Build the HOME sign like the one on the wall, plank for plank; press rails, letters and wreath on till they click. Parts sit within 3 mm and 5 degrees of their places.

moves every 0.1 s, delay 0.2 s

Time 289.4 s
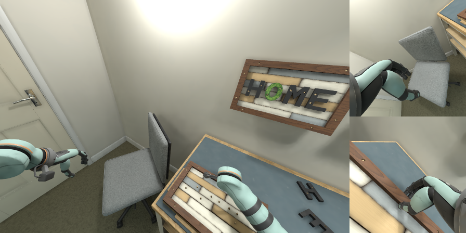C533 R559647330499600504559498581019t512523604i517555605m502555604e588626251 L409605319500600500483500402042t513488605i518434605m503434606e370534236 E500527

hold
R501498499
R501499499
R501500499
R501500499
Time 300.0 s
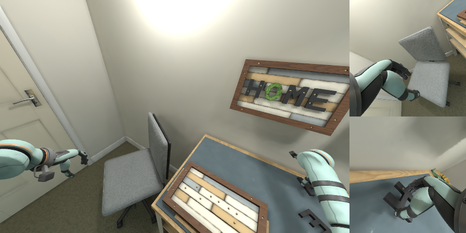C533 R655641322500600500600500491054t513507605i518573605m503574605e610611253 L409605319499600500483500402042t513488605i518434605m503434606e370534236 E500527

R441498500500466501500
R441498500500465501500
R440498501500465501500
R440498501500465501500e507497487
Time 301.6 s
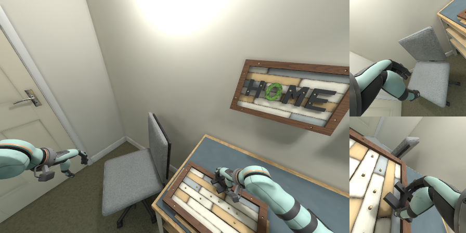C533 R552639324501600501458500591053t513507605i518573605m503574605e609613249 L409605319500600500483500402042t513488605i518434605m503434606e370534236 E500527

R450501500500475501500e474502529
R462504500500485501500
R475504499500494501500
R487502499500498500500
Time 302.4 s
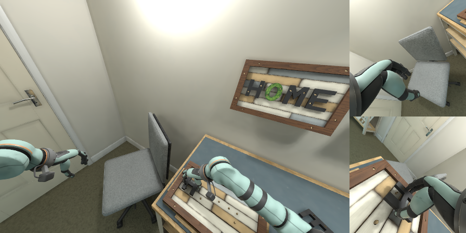C533 R520641324501600501419500558053t513507605i518573605m503574605e595615267 L409605319500600500483500402042t513488605i518434605m503434606e370534236 E500527

hold
hold
R502499499
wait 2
R501498499
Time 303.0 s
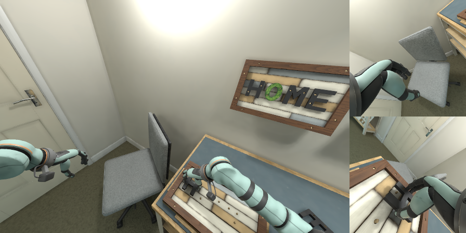C533 R521641324501600501419500558053t513507605i518573605m503574605e595615266 L409605319500600500483500402042t513488605i518434605m503434606e370534236 E500527

hold
R501500499
R501504499501500501500
R501506499
R501505499
R501503499
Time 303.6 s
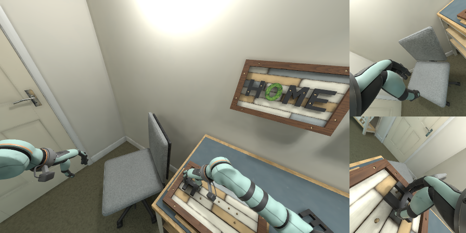C533 R521642324500600501419499558053t513507605i518573605m503574605e595615266 L409605319500600500483500402042t513488605i518434605m503434606e370534236 E500527

R501502499
R501502499
R501503499
R501502499
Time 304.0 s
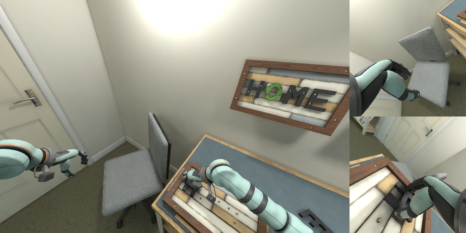C533 R521644324500600501419499558053t513507605i518573605m503574605e595616264 L409605319500600500483500402042t513488605i518434605m503434606e370534236 E500527

hold
hold
R500501500t500507500i499495500m500497500
R500503500t501526495i499483498m500491498
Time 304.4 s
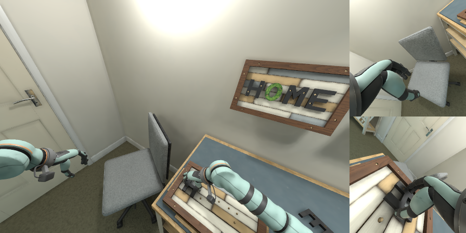C533 R521646324500600501419499558054t513507605i518573605m503574605e595617264 L409605319500600500483500402042t513488605i518434605m503434606e370534236 E500527

R501503499t503543487i499471495m500484497
R501502499t504548482i499468493m501482496
R501503499t504548481i499467492m501482496
R501505500
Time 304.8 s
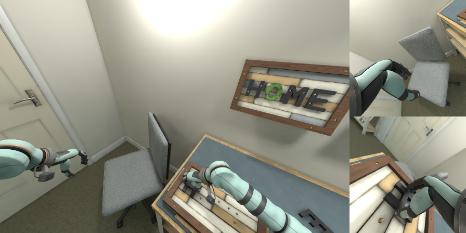C533 R521647324500600501419499558052t513508605i518572605m503573605e595617264 L409605319500600500483500402042t513488605i518434605m503434606e370534236 E500527

R501507500
R501509500
R501510500
R501511500
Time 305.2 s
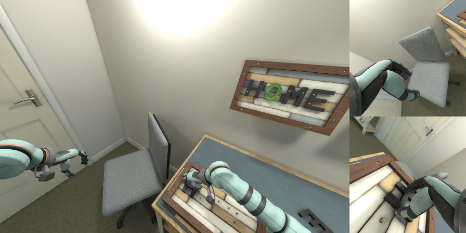C533 R521647325499600502419499558051t513509604i518572605m504573605e594617264 L409605319500600501483500402042t513488605i518434605m503434606e370535237 E500527

hold
hold
R502506500
R502502500
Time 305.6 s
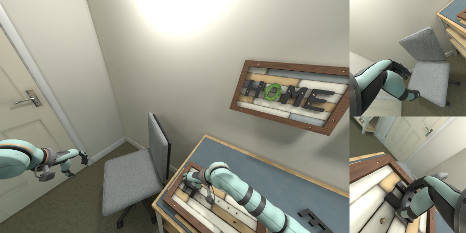C533 R521648325499600502419498558051t513508604i517571605m504572604e594618264 L409605320500600501483500402042t513488605i518434605m503434606e370535237 E500527

R502499500
R502497500
R501496500
R501496499
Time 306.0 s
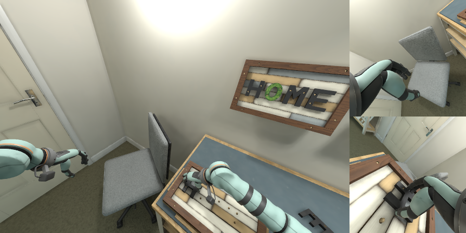C533 R521647324499600501419499558051t513508604i518571605m504572605e595617264 L409605319500600500483500402042t513488605i518434605m503434606e370535236 E500527

R501496499
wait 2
R501497499t501527495i500483498m500491499
R501498499t501500500i500499500m500499500
Rt500499500i500501500m500501500
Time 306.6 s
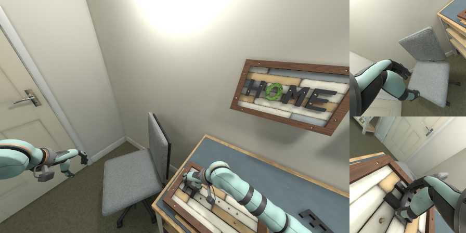C533 R521647324499600502419499558051t513508604i518572605m504572605e595617263 L409605319500600500483500402042t513488605i518434605m503434606e370534235 E500527

R501498499t500499500i500501500m500501500
Rt500499500i500502500m500502500
R501497499t500498500i500502500m500503500
R501489499t500491499i500508500m500509500
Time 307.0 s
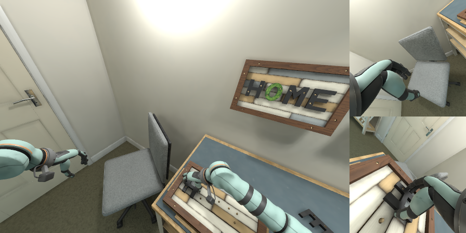C533 R521647324500600502419499558057t513505604i518574605m504574605e595617264 L409605319500600500483500402042t513488605i518434605m503434606e370534236 E500527

R501481499t500493499i500508500e500496506
R501480499499500500500t500496500i500505500m500505500
R501482499t500501500i500499500m500499500
R501489500499500500500i500496500m500497500
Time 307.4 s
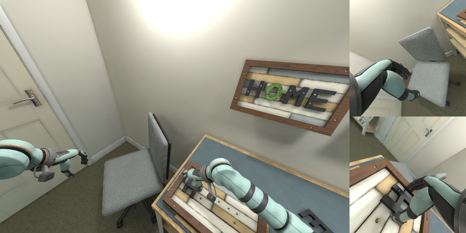C533 R521642324500600501419499558071t513498604i518582605m504582605e595616265 L409605319500600500483500402042t513488605i518434605m503434606e370534236 E500527

R500495499m500496500
hold
R501499499
R503499499500501500500t500499500i500502500m500501500
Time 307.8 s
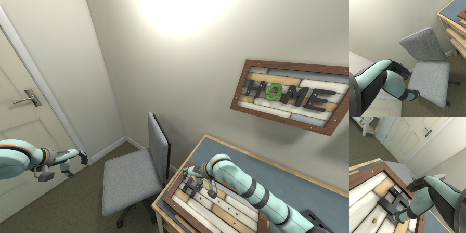C533 R521638324500600500419500558066t513500604i518578605m504579605e596614268 L409605319500600500483500402042t513488605i518434605m503434606e370534236 E500527

R513499496500507500500t500497500i500503500m500503500
R525499492500514500500i500503500
R539499489500522500500
R549499486500527500500e523504461
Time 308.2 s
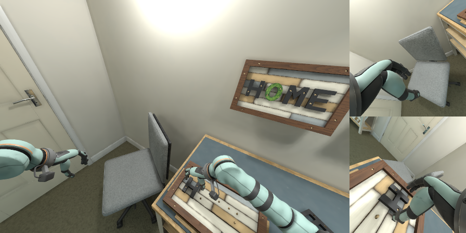C533 R525638323500600500424500565069t513499604i518580605m504580605e597614266 L409605319500600500483500402042t513488605i518434605m503434606e370534236 E500527

R554499484500530500500e522503457
R556499484500532500500e520500457
R556500484500532499500e517499459
R557500485500532499500e513498460
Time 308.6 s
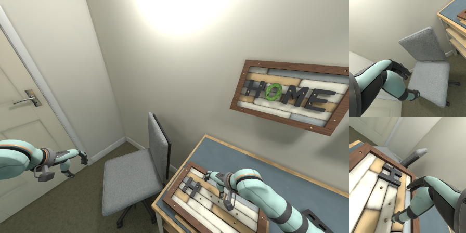C533 R546638317499600500457499590072t513497604i518581605m504581605e607615250 L409605319500600500483500402042t513488605i518434605m503434606e370534236 E500527

R557500485500532499500
R557500484499532499500
R557500484499532499500
R557500484500532499500
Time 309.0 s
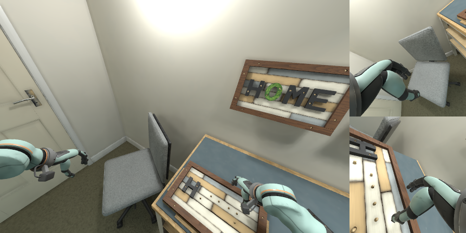C533 R571638311499600500504500600072t513497604i518581605m504581605e614614232 L409605319500600500483500402042t513488605i518434605m503434606e370534236 E500527

R557499484500533499500
R557500484499533499500
R556500484499532499500
R556500484500532499500
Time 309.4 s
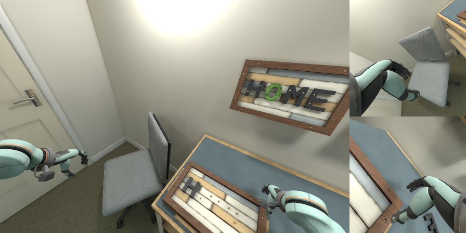C533 R596638304499600500552500586072t513497604i518581605m504581605e615613219 L409605319500600500483500402042t513488605i518434605m503434606e370535236 E500527

R556500484500532499500
R556501484499531499500
R551505485499526499500
R545509487500520499500e501498499
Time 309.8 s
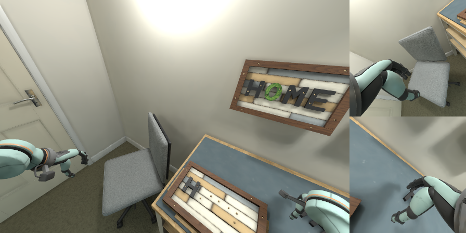C533 R621638298499600500586501552072t513497604i518581605m504581605e612614214 L409605319500600500483500402042t513488605i518434605m503434606e370535236 E500527

R533512490500512499500e504495496
R521512493500505499500
R511506496
R503501498
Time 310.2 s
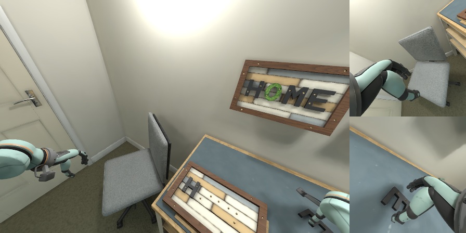C533 R638643293499600500596501529072t513497604i518581605m504581605e612614213 L409605319500600500483500402042t513488605i518434605m503434606e370535236 E500527

hold
hold
hold
hold
hold
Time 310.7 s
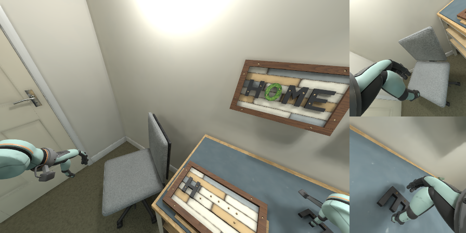C533 R640644292500600500596500528072t513497604i518581605m504581605e612613212 L409605319500600500483500402042t513488605i518434605m503434606e370535236 E500527

R499499499
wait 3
R500502499t500508500i500494500m500495500
R500506499499501500500
R499509500m500495500
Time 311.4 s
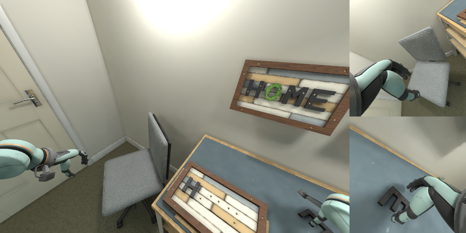C533 R640644292500600500596500528072t513497604i518581605m504581605e612614212 L409605319500600500483500402042t513488605i518434605m503434606e370535236 E500527

R499511500t499507500i500494500m500495500
R500509499t499507500i500494500m500495500
R500505499t500507500i500494500m500495500
Rt500506500i500495500m500495500
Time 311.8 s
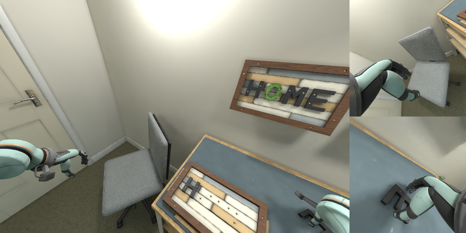C533 R640649293500600499596500527057t513505604i518575605m504576605e611614212 L409605319500600500483500402042t513488605i518434605m503434606e370535236 E500527

Ri500495500m500495500
R500499499t500499500i500499500m500495500
Rt500500501m499500500
Rt500506500i500497500m500499500
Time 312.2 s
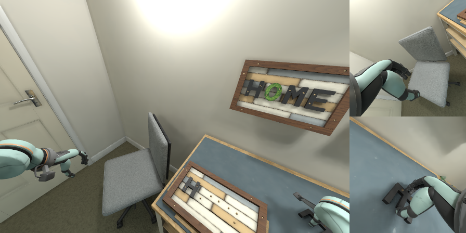C533 R640650293500600499596500527046t513511604i518569605m504570605e611615212 L409605319500600500483500402042t513488605i518434605m503434606e370535236 E500527

Rt501513499i500493500m500499500
Rt501515498i500491499m500497499
Rm500496499
Rt501514498i499490499m500495499
hold
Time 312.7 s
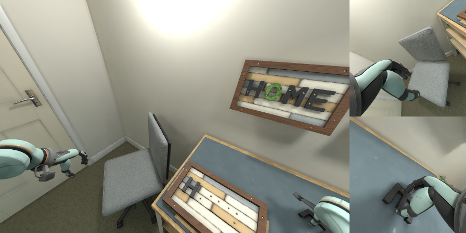C533 R640651293500600499596500527044t513512604i518568605m503569605e611615212 L409605319500600500483500402042t513488605i518434605m503434606e370535236 E500527

hold
Rt502514498i500492499
hold
hold
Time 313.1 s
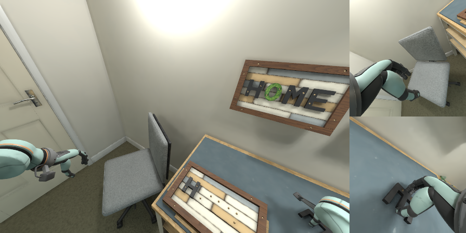C533 R640651293500600499596500527043t513512604i517568605m503569605e611615212 L409605319500600500483500402042t513488605i518434605m503434606e370535236 E500527

Rt501514498
Rt500514498
Rt499514498i500493500
hold
hold
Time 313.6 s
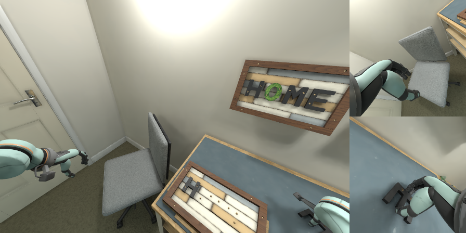C533 R640651293500600499596500527043t513512604i518568605m503569605e611615212 L409605319500600500483500402042t513488605i518434605m503434606e370535236 E500527

hold
R500489499
R500479499
R500477499
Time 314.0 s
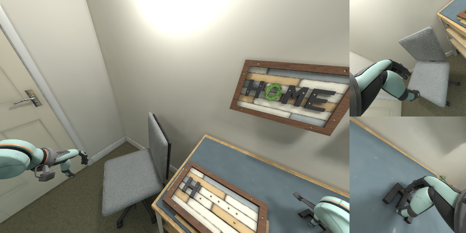C533 R640651293500600499596500527044t512513604i518569606m503569605e611615212 L409605319500600500483500402042t513488605i518434605m503434606e370535236 E500527

R500480499e505496502
R501488499e504496501
Re501499500
hold
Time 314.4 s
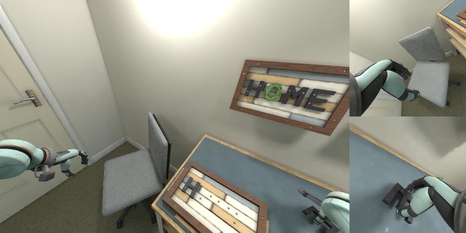C533 R640642293500600499596500527044t512513604i518569606m503569605e612614213 L409605319500600500483500402042t513488605i518434605m503434606e370535236 E500527

hold
hold
B495496500
B487488500
B479480500
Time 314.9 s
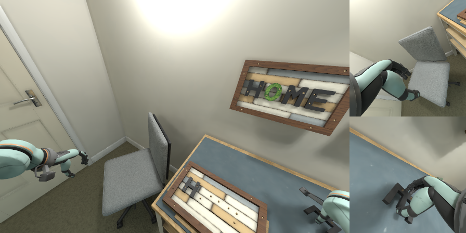C533 R640642293500600499596500527044t512513604i518569606m503569605e612614213 L409605319500600500483500402042t513488605i518434605m503434606e370535236 E500527

R504500495 B472473501
B465466501
B459461501
B456458501
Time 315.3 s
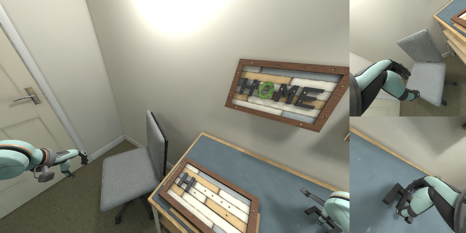C533 R641641291500600499596500527044t512513604i518569606m503569605e614613211 L409605318500600500483500402042t513488605i518434605m503434606e371534234 E500527

B455457501
B455458501
B457459501
B461463501
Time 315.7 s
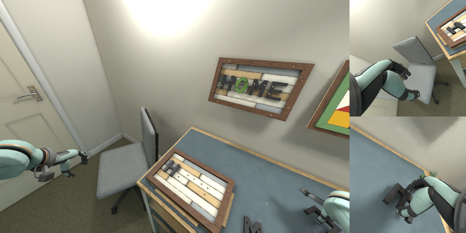C533 R640641292500600499596500527044t512513604i518569606m503569605e612614213 L409605319500600500483500402042t513488605i518434605m503434606e370535236 E500527

B466468500
B473474500
B480481501
B488489501
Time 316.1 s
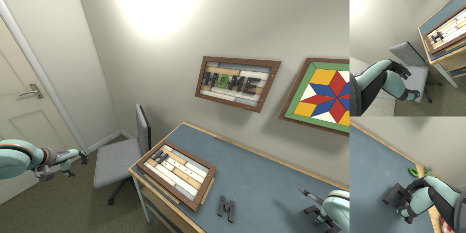C533 R639642293500600500596500527044t512513604i518569606m503569605e611614214 L408604320499600501483501402042t513488605i518434605m503434606e369535238 E500527

hold
hold
hold
hold
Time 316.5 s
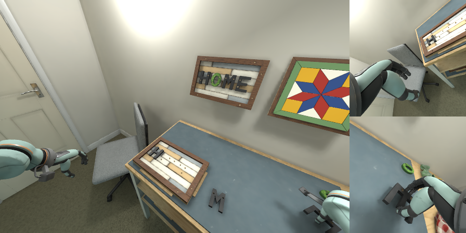C533 R639642293500600500596500527044t512513604i518569606m503569605e611614215 L408604320499600501483501402042t513488605i518434605m503434606e369535238 E500527

hold
hold
hold
hold
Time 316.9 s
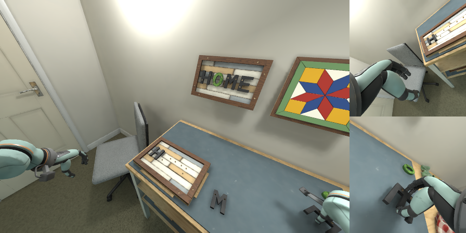C533 R640641292500600499596500527044t512513604i518569606m503569605e613614213 L409605319500600500483500402042t513488605i518434605m503434606e370535236 E500527

hold
hold
R488498504500493500500
R474498510500485500500
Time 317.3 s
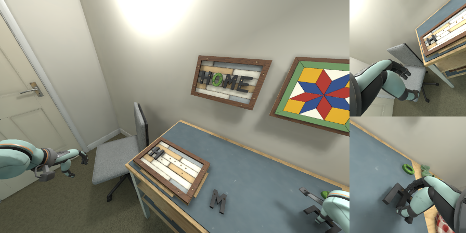C533 R640641293500600499596500527044t512513604i518569606m503569605e612614213 L409605319500600500483500402042t513488605i518434605m503434606e370535236 E500527

R460497515500479501500
R450497520500473501500
R445497522500470501500e506496509
R444497523500469501500
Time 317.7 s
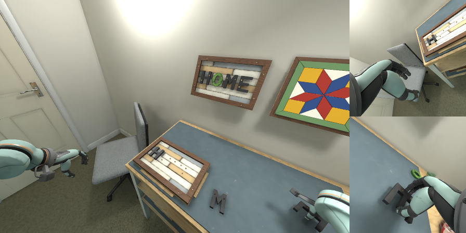C533 R629641297500600499589500546044t512513604i518569606m503569605e612614214 L409605319499600500483500402042t513488605i518434605m503434606e370535237 E500527

R444497523501469502500
R444497522501469502500
R443497522500469502500
R443497523500469502500
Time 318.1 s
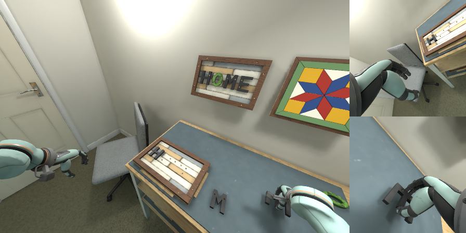C533 R604641307500600499558501581044t512513604i518569606m503569605e614613220 L409605319500600500483500402042t513488605i518434605m503434606e370535236 E500527

R444497523501469502500
R444497523501468502500
R443496523501468502500
R443496523500469502500
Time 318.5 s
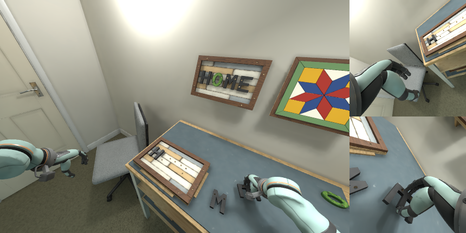C533 R579640318499600499515501599043t512513604i518569606m503569605e614614233 L409605319499600500483500402042t513488605i518434605m503434606e370535236 E500527

R444497523500469502500
R443496523501469502500
R443496523501469502500
R444497523501469502500e469497543
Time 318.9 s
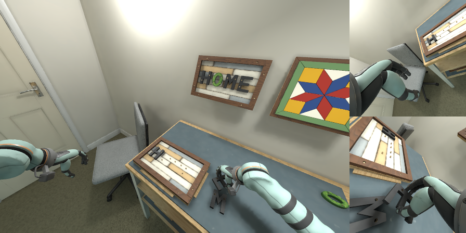C533 R554639328499600498467502594043t512513604i518569606m503569605e608613252 L409605319499600500483500402042t513488605i518434605m503434606e370535236 E500527

R447498522501473502500e465497539
R451500520501478502500e465496534
R463503515501486501500
R475504509501494501500
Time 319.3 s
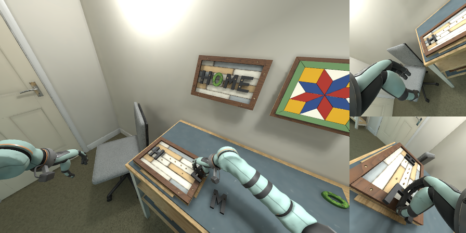C533 R529639338498600498429500571043t512513604i518569606m503569605e595611271 L409605319500600500483500402042t513488605i518434605m503434606e370534236 E500527

R488502504501498501500
hold
R501498499
R501498499500500500500
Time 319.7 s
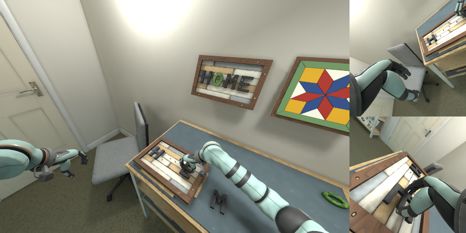C533 R517641343498600498420499560043t512513604i518569606m503569605e586611278 L409605319500600500483500402042t513488605i518434605m503434606e370534235 E500527

hold
R501499500
R502503499
R502506499500500501500
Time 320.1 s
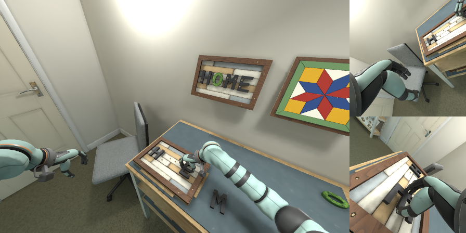C533 R517641343498600498420499560043t512513604i518569606m503569605e586611278 L409605319500600500483500402042t513488605i518434605m503434606e370534236 E500527

R502505499
R502504499
R501503499
R500503499
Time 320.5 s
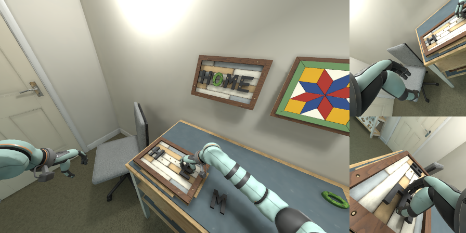C533 R517643343497600498420498560043t512513604i518569606m503569605e586611277 L409605319500600500483500402042t513488605i518434605m503434606e370534236 E500527

R500503499
R501502498
hold
R501499499
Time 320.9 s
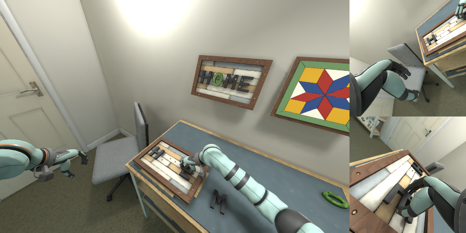C533 R517645343497600498420499560043t512513604i518569606m503569605e586612277 L409605319500600500483500402042t513488605i518434605m503434606e370534236 E500527

hold
hold
hold
hold
